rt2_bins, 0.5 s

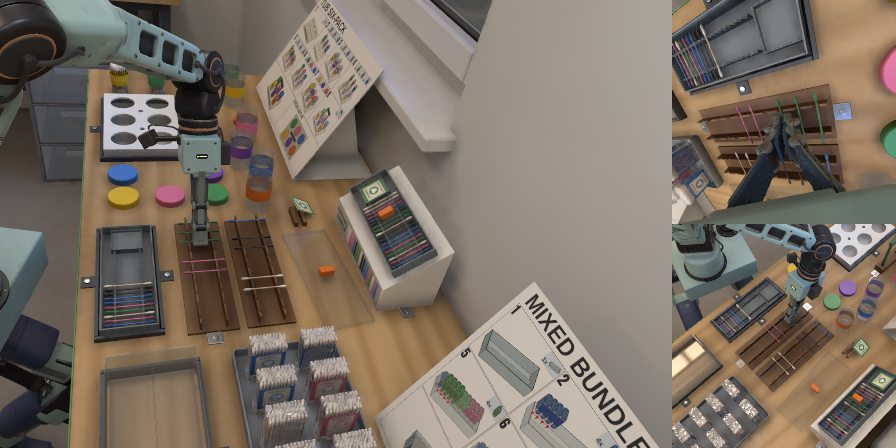R 373 155 32, 9 -33 -94, -26 90 -34, 0. Camera 480 -592 701, 13 77 -63, 98 -2 18

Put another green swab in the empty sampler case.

0 109 109 147 128 128 128 255
